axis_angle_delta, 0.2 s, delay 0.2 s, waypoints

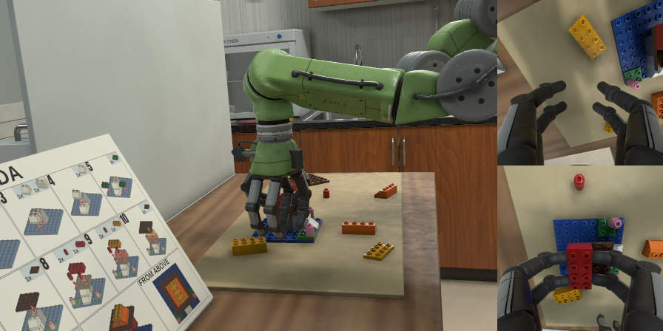R 554 21 62, 2 -1 -100, -100 -8 -2, 26, tips 18 -21 129, 18 21 128, -18 21 129, -18 -21 129. L 500 173 75, 0 0 -100, -31 -95 0, 46, tips 19 33 146, 18 -29 146, -18 -29 146, -18 29 146. Base. Camera 234 1015 366, 35 -92 -20, -94 -34 -8

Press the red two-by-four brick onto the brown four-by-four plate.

right position: -0.1 -0.1 -0.2; rotation: 0.44 0.90 0.01 0.8; gripper: 1.1; thumb: 0.0 1.4 -0.7; index: 0.0 -2.3 -1.2; middle: 0.0 -2.3 -1.3; ring: 0.0 2.2 -1.2
left position: 0.1 0.0 0.0; rotation: 0.22 -0.16 0.96 0.6; gripper: 5.1; thumb: 0.0 0.1 0.0; index: 0.0 -0.5 0.1; middle: 0.0 -0.5 0.1; ring: 0.0 0.5 0.1
base: 0.0 0.0 0.0
